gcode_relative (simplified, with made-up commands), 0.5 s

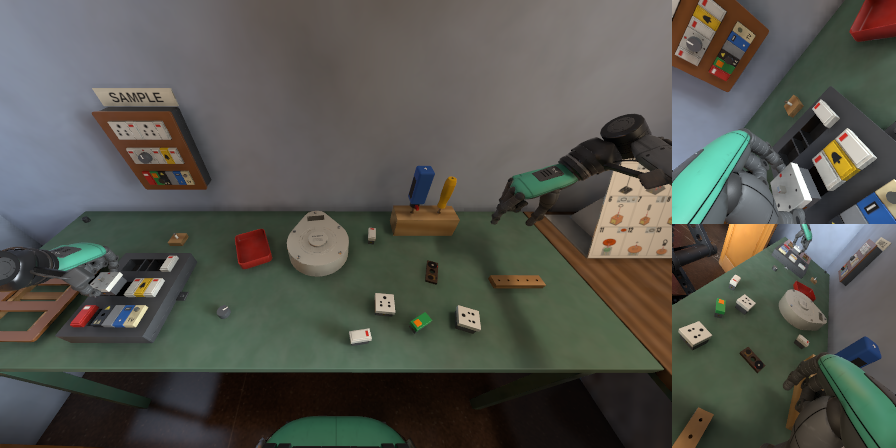R 522 -421 171, -2 -2 -100, 9 100 -2, 43, tips 15 7 125, 15 87 125, 7 44 74, -10 40 66, -22 39 59. L 409 524 92, 0 24 -97, -100 -1 0, 26, tips 15 -18 124, 15 -72 125, 6 -45 63, -10 -43 56, -22 -41 51. Base. Head 0 38. Camera 133 0 536, 72 0 -70, 0 -100 0

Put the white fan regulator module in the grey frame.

T1 G91 G1 X0.0 Y0.0 Z0.0 A0.0 B0.0 C0.0 S43.3
T2 G91 G1 X8.6 Y-4.3 Z-2.7 A1.3 B0.5 C-1.3 S10.5
